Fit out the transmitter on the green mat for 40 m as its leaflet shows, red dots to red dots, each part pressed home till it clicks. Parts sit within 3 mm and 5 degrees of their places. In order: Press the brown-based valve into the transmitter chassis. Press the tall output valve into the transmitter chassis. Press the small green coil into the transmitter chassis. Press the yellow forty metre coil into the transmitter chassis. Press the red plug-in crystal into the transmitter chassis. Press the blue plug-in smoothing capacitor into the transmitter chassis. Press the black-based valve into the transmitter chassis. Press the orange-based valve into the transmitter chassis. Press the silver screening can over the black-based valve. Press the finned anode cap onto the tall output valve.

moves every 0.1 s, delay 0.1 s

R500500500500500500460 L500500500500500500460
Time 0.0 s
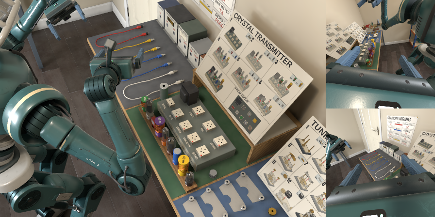C550 R471664440515528595599488488110e480717364 L415688502551524417418541461110e336728532

R505508501500500500460 L499501504500497502460
R513520503500500501460 L497503511499492504460
R520533504499501502460 L496505517498488506460
R524542503499501502460 L495507521498485508460
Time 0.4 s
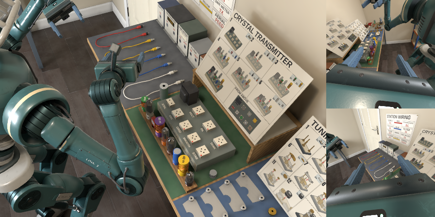C550 R475672441515529595599489488082e476727368 L414689506558525422420536452082e332728532

R523548501499501502468 L494507523498484509468
R521550500499501502500 L493507523498483509500
R517551498498501502500 L493507524498483509500
R514552496498501502500 L493507524498483509500
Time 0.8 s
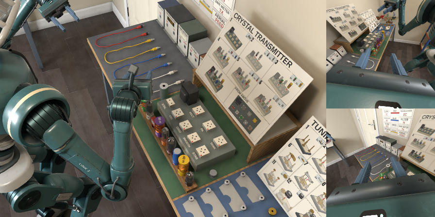C550 R484693441515530594599492487050e458746371 L412692516571532437430525433050e320726533

R510553493498501502500 L493507524498483508500
R506553491499501503500 L493508523498483508500
R501552488499501503500 L492508524498483509500
R497551487498501502500 L492507524498484509500
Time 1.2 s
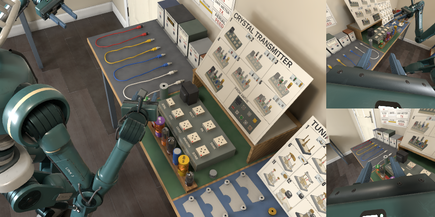C550 R487715438514532594599495486050e436757371 L409695526580539455447514417050e310722533

R494551484498501502500 L492508525498484509500
R490550483e448506500 L492508525498483509500
R487548481499500502500e449502501 L491508524498483509500
R484547481498500502500e451498500 L491508524498483509500
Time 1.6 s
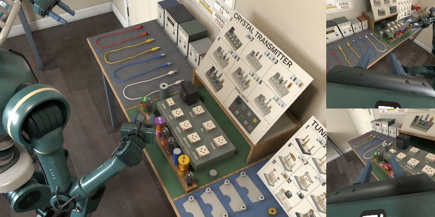C550 R482736430514534593599498486050e414760371 L405698536583549474467506406050e303717533

R484541482499501502500e458496499 L491508524498483509500
R486533485499500502500e467496499 L491507524498483509500
R490520490499500501500 L490507524498483509500
R496508495 L490508524498484509500
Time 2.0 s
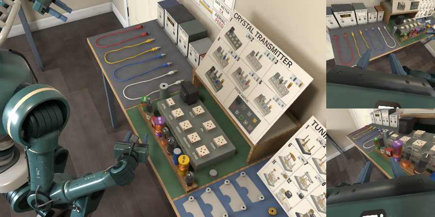C550 R477750424514536592599500485050e399758370 L401701546580559492491500400050e298712534

L490508524498484509500
L490508524499483509500
L489507523499483509500
L489508523498483509500
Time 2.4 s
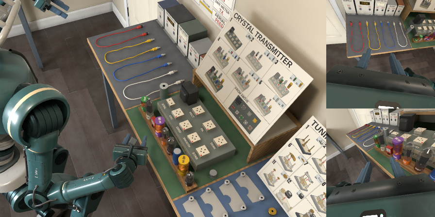C550 R477750423514536592599500485050e399758370 L397704556572569509516497401050e297708535

L489508524498483509500
L489507524498483509500
L488507522498483509500
L488507522498483509500
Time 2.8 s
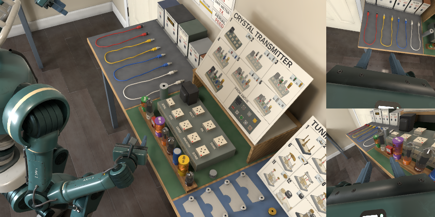C550 R477750424514536592599500485050e399758370 L392708566558578523540497408050e300706536

L490507520498485508500
L492505516499488507500
L494503510500493504500
L497501504500497502500
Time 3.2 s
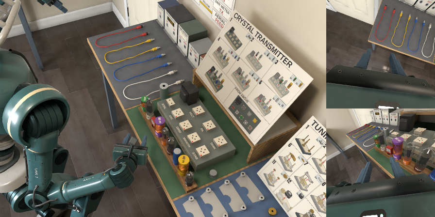C550 R477750424514536592599500485050e399758370 L389710573546583530555500417050e303705538

hold
hold
R501500498
R506500487
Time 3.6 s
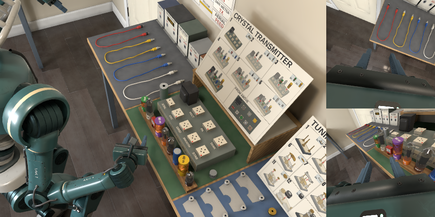C550 R477750423514536592599500485050e399758370 L388710573545584531556500417050e303705538

R513500473
R519500461
R522499455e522495478
R524499452e524494478
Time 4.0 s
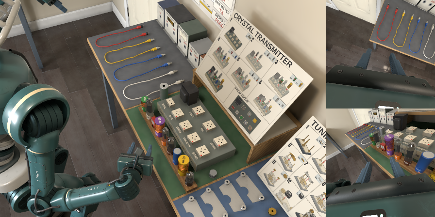C550 R484750409514536592599500485050e406756362 L388710573545584531556500417050e303705538

R524499451e524492478
R524500452e523488475
R524500452e521481467
R524500452e521479468
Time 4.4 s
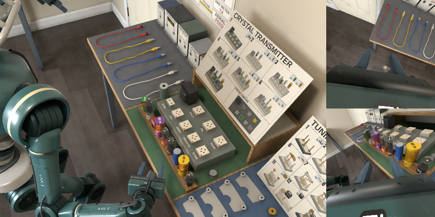C550 R494750388514536592599500485050e416751351 L388710573545584531556500417050e303705538

R523499454e520477470
R520499461e517478474
R515500471e514483482
R508500484e508492492
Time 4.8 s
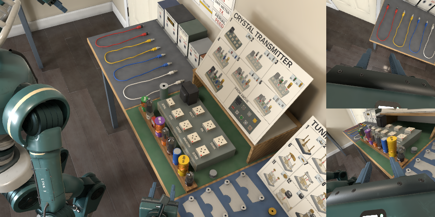C550 R502750371514536592599500485050e424742340 L388710573545584531556500417050e303705538

Re502498498
R500501500500500500500
hold
hold
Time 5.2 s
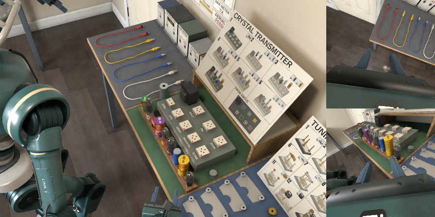C550 R503750370514536592599500485050e424742340 L388710573545584531556500417050e303705538

R493498514498498499500
R487496528496497499500
R482495539494495499500
R479495544493494500500
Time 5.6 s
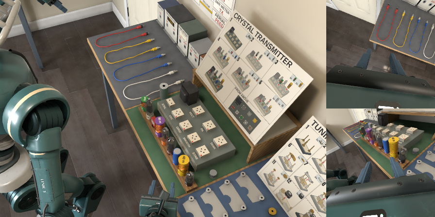C550 R498749380510541591599498489050e421743341 L388710573545584531556500417050e303705538

R478495547492494499500
R477495548492494499500
R478494547493494499500
R478494547493494499500
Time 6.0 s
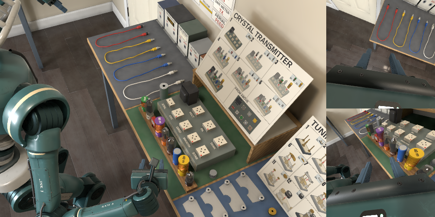C550 R489747400503551586600496499050e418744342 L388710573545584531556500417050e303705538

R478494547493494499500
R478494547493493500500e515501503
R479494547492493500500e522501504
R479494547492494499500e528499504
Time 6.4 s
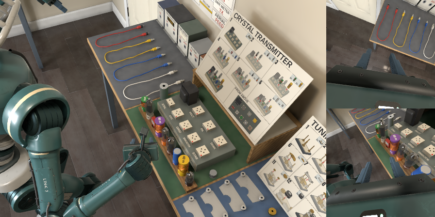C550 R480744420496560580600496509050e424744343 L388710573545584531556500417050e303705538

R479494547493494499500e534498505
R478493547493494499500e541496509
R479493547493494499500e548493514
R479493547493494499500e554491521
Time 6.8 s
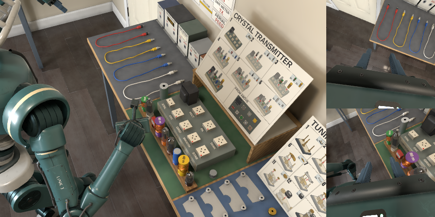C550 R470741440490568573598495518050e440743346 L388710573545584531556500417050e303705538

R479494547493494499500e556490529
R479493547492494499500e556489540
R479493546492494499500e550492551
R480493546493494500500e540497562
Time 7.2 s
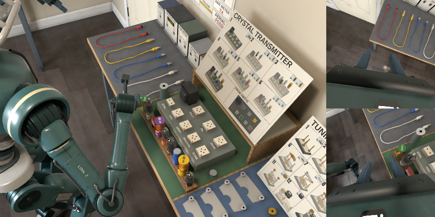C550 R461739459485576563596496527050e463739363 L388710573545584531556500417050e303705538

R480494547493494500500e529500570
R480493547493494499500e519499573
R479493547492494499500e512496573
R479493545493494500500e510488565
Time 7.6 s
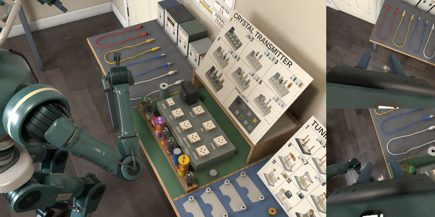C550 R452736479481583553593499536050e472738393 L388710573545584531556500417050e303705538

R482493538494495500500e510482550
R487495529496496499500
R493497516
R498499505500499500500
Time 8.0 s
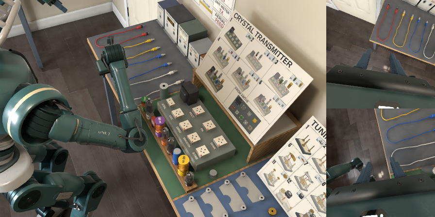C550 R446734492479586546591500541050e474733409 L388710573545584531556500417050e303705538

hold
hold
hold
B501497496
B502492490
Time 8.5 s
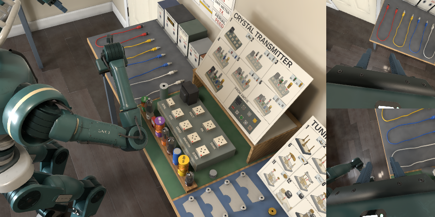C550 R446734491479586546591500541050e475733409 L388710573545584531556500417050e304705538

B503486483
B505481477
B506475470
B507471465
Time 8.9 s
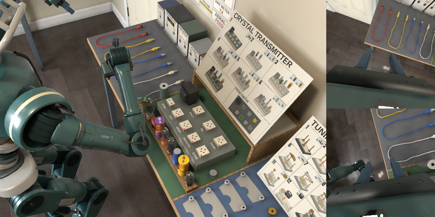C550 R456734484481586547593500536050e481733398 L402710569547584528551500414050e318705538

B507468461
B508465458
B508463455
B508463454
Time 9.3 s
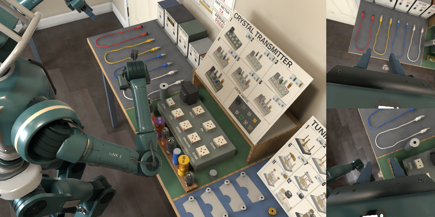C550 R475734465487586549597500525050e490733376 L432710556550584522541500409050e346705535

B508463454
B508464456
B508466459
L500500500 B507469462
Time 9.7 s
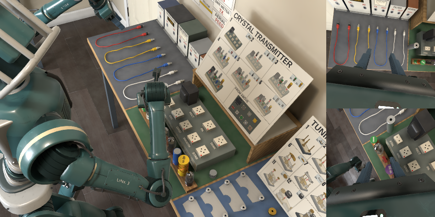C550 R494734442494586551599500512050e497733352 L464710537552584516528500404050e375705529

B506473466
B505477471
B504482478
B503487485
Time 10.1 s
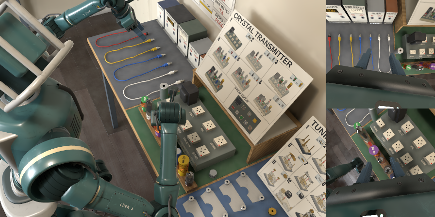C550 R505734424498586551600500503050e499733336 L484710522553584511519500402050e394705523

B502493492
hold
hold
hold
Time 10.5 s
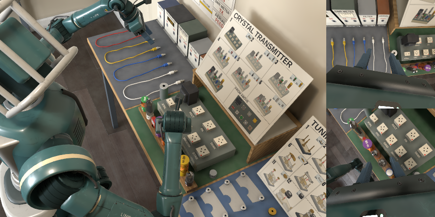C550 R508734420499586551600500500050e500733333 L489710518554584509517500401050e397705521

hold
hold
R500510503
R499521505
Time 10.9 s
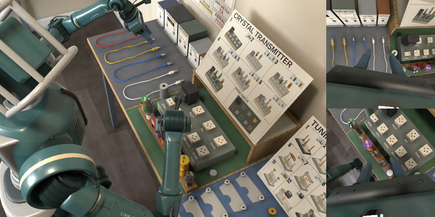C550 R508734420500586551600500500050e499733333 L489710518554584509517500401050e397705521

R499529504
R500531502
R500533500
R501533500
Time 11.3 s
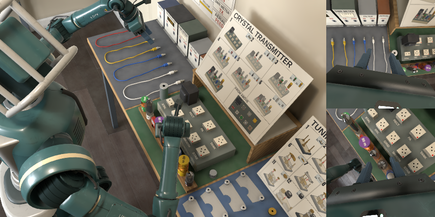C550 R507747422499586551600500501050e495738329 L489710518554584509517500401050e397705521

R501531500
R500527500
R500516500
R500506500
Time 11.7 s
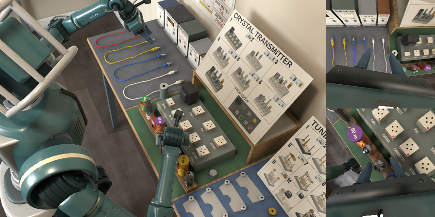C550 R507759422499586551600500501050e491741326 L489710518554584509517500401050e397705521

hold
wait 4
R500499501
hold
hold
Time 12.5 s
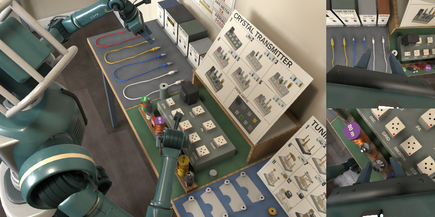C550 R507759422499586551600500501050e491741327 L489710518554584509517500401050e397705521

hold
R499500500
R498500500500500500492
hold
hold
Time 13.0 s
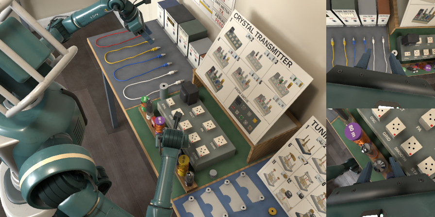C550 R507759422499586551600500501042e491741327 L489710518554584509517500401050e397705521

R500500500500500500492
hold
R500500500500500500492
hold
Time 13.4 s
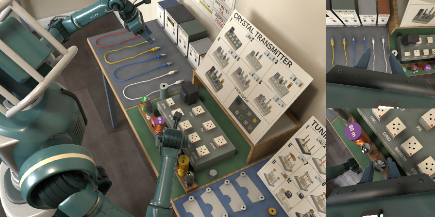C550 R507759422499586551600500501036e491741327 L489710518554584509517500401050e397705521

R500500500500500500492
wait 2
R500486500e503498505
R500471500e509494509
R500459500e515488513
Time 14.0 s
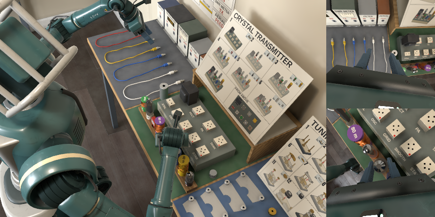C550 R507753422500586551600500501036e492740328 L489710518554584509517500401050e397705521

R501455501e518485516
R505457508500502500500
R511465517500505501500
R520480529500509501500
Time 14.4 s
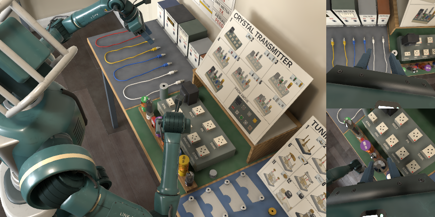C550 R509736425501586551600501497036e500733337 L489710518554584509517500401050e397705521

R527494538500512500500
R530501543500513499500
R530503544501513499500
R530503543501513499500e500490538
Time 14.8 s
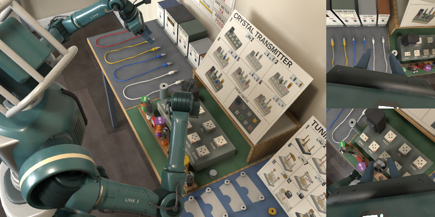C550 R521735442510586550598500480036e503728353 L489710518554584509517500401050e397705521

R531504543501513499500e498488539
R531504543501513499500e498484539
R529505541501513499500e497482537
R521511530500510500500e495489527
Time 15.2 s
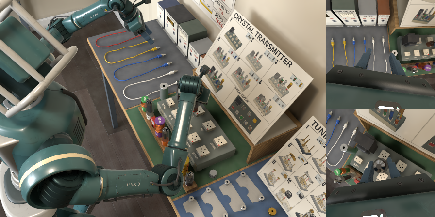C550 R534737460519586547593500462036e502721369 L489710518554584509517500401050e397705521

R512516517500506500500
R506513506
hold
hold
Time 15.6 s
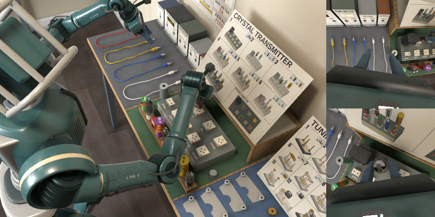C550 R537741464522586546590500457036e501721373 L489710518554584509517500401050e397705521

R500501500
hold
R500502500
R499504500500500499500
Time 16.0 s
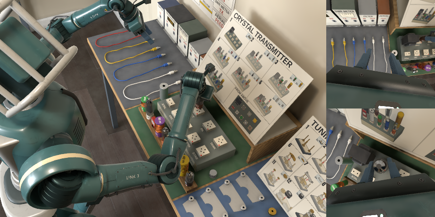C550 R537742464522586546590500457036e501721373 L489710518554584509517500401050e397705521

R499505499
R500505499
R500505500
R500506500
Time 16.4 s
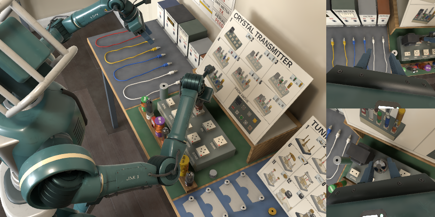C550 R537744464523586546590499457036e500722372 L489710518554584509517500401050e397705521

R500508500
R500510500
R500509500
hold
